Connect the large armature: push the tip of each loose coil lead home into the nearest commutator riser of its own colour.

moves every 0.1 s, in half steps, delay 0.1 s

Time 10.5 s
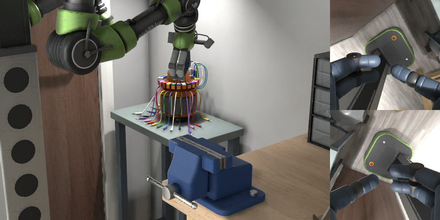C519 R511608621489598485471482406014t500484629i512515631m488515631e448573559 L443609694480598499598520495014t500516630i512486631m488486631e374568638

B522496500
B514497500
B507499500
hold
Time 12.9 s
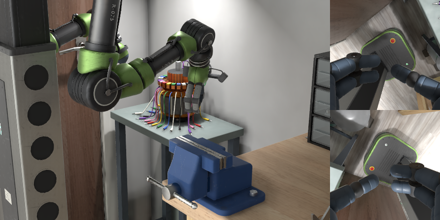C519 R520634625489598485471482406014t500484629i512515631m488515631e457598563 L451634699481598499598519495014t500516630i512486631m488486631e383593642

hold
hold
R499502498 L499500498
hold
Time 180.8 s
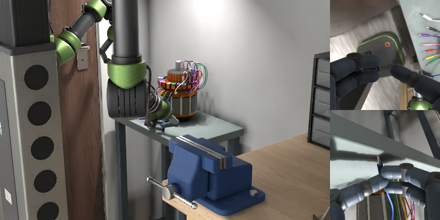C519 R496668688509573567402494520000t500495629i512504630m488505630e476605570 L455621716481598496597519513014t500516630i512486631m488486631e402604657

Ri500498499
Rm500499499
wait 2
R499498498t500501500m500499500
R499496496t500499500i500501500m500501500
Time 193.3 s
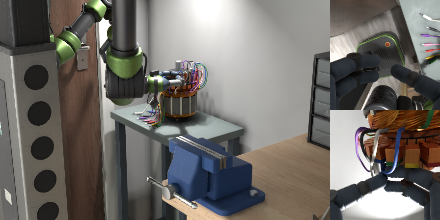C519 R511630709571499571429500571000t500493627i512509631m488505631e472603602 L455621716481598496597519513014t500516630i512486631m488486631e402604657

hold
hold
hold
R499506498
R499498496t500520482
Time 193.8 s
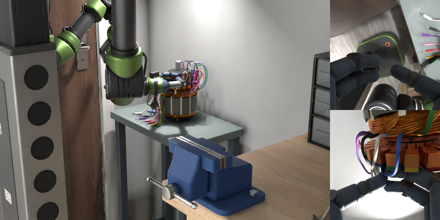C519 R511631709571499571429499571000t500493627i512509631m488505631e472602602 L455621716481598496597519513014t500516630i512486631m488486631e402604657

Rt500515488i500486490m500487490
R497496497t500502497i500497496m500500496
Rt500492501i500505499m500509499
Rt500490503i500507500m500510500
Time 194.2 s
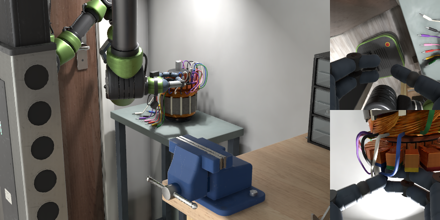C519 R511631709571500571429500571000t500493627i512509630m488506630e472603602 L455621717481598496597519513014t500516630i512486631m488486631e402604657

Rt500489503i500508501m500509501
Rt500495502i500504501m500504501
Rt500499500i500501500
R499500496t500501500
R495500491
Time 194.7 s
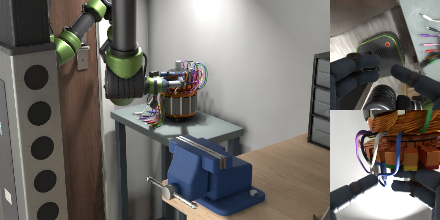C519 R510631709571500571429500571015t500483630i512516631m488515630e472603602 L455621716481598496597519513014t500516630i512486631m488486631e402604657

R486498484
R476494475i500499500
R470490468
R476492475
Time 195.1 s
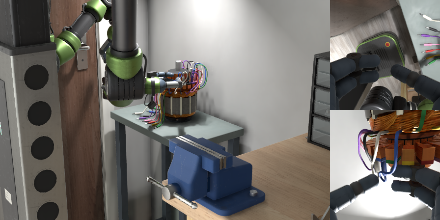C519 R508630706571500571429500571014t500484629i512515631m488515630e472603600 L455621716481598496597519513014t500516630i512486631m488486631e402604657

hold
hold
hold
R488516489483498519500
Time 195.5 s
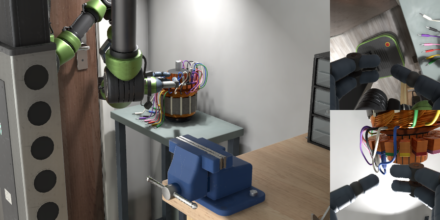C519 R506629704571500571429500571014t500484629i512515630m488515630e472604597 L455621716481598496597519513014t500516630i512486631m488486631e402604657

R478532480469496539500
R470544477455492554500
R472548480453490559500
R476550487451488560500
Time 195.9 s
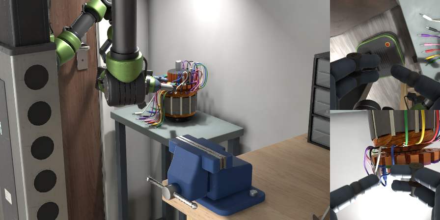C519 R503635702568522570428497570014t500484629i512515630m488515630e472604593 L455621717481598496597519513014t500516630i512486631m488486631e402604657

R480552492450488558500
R486554496450486556500
R487554500450484556500
R490554501450482558500
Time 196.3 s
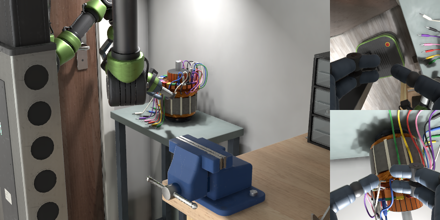C519 R499646700544567560425491566014t500484629i512515630m488515630e474604593 L455621716481598496597519513014t500516630i512486631m488486631e402604657

R491554503452480557500
R492554503452478557500
R495554504452478557500
R495552504454476557500
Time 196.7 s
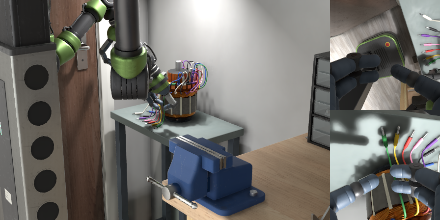C519 R497655701515589543422484561014t500484629i512515630m488515630e475603601 L455621716481598496597519513014t500516630i512486631m488486631e402604657

R497548503458478555500
R498532501471484538500
R497514499486492520500
hold
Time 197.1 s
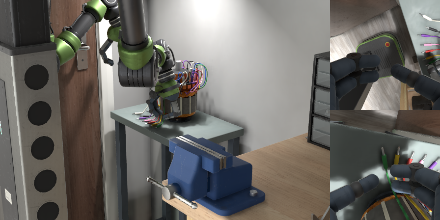C519 R495665701479596518422473556014t500484629i512515630m488515630e481598615 L455621717481598496597519513014t500516630i512486631m488486631e402604657

hold
hold
R500506500514496497500t500503500i500498500m500497500
R498510501526492495500t500505498i500497499m500497499
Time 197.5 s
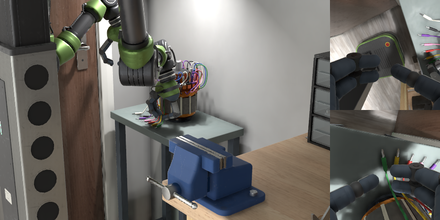C519 R495665701478596518422472556014t500484629i512515630m488515630e481598616 L455621716481598496597519513014t500516630i512486631m488486631e402604657

R496514499536490494500t500502500i500498500m500498500
R494514500540490492500t500506497i500495498m500495498
R494514500540490492500t500499501i500500501m500500501
R494516502538492493500
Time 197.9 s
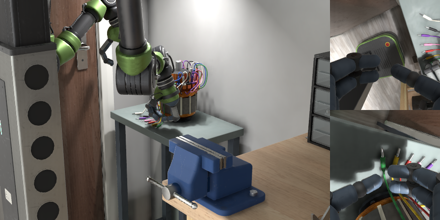C519 R494667702481591536418465545005t500489628i512511630m488511630e479601606 L455621716481598496597519513014t500516630i512486631m488486631e402604657

R496518501528494494500i500502501m500502501
R497522499
R497520499
R499516498
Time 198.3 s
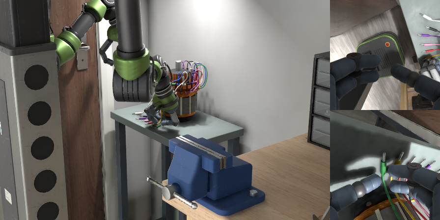C519 R494670703482586548415462536009t500486629i512512631m488513631e478604598 L455621716481598496597519513014t500516630i512486631m488486631e402604657

R499508498
R499504498
hold
hold
Rt500503501i500496500m500496500
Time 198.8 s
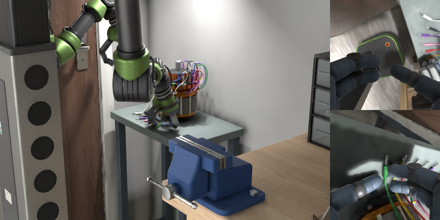C519 R494672703482586548415462536008t500487628i512513631m488513631e478604598 L455621716481598496597519513014t500516630i512486631m488486631e402604657

Rt500504501i500495500m500495500
Rt500504501i500495500m500495500
Rt500504501i500501500m500495500
Rt500501499i500499499m500499499
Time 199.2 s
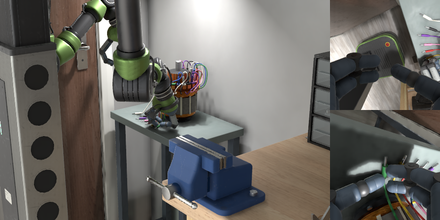C519 R494672703482586548415462536000t500491629i512510631m488508631e478604598 L455621716481598496597519513014t500516630i512486631m488486631e402604657

Rt500502498i500497499m500499499
R501500496t500503498i500494499m500498499
R504498492i500495499
R511498488
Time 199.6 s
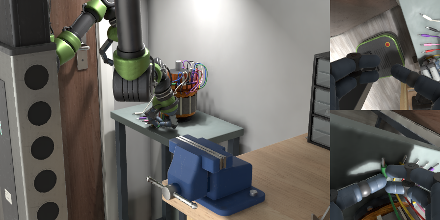C519 R494672703482586548415462536000t500493628i512509631m488506630e478604598 L455621716481598496597519513014t500516630i512486631m488486631e402604657

R514498485t500503498i500496498m500498499
R516498484t500504498i500495498
Rm500498499
Ri500496498
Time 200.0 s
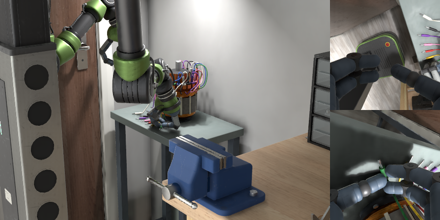C519 R496672700482586548415462536000t500493629i512509631m488504629e478604596 L455621716481598496597519513014t500516630i512486631m488486631e402604657

Rt500501499i500498499m500499500
Rt500499500i500501500m500501500
Rt500497500i500502500m500503500
Rt500496500i500504500m500505500
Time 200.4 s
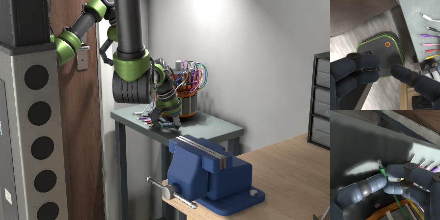C519 R496672700482586548415462536000t500493629i512509631m488504629e478604595 L455621716481598496597519513014t500516630i512486631m488486631e402604657

Rt500495500i500505500m500506500
Rt500493501i500505500m500508501
hold
Rt500495501
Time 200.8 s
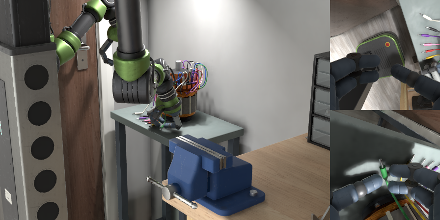C519 R496672700482586548415462536009t500487629i512514631m488512630e478604595 L455621716481598496597519513014t500516630i512486631m488486631e402604657

Rt500496501
R501498497t500496501m500501500
R501488497t500496501
R501476497498500501500
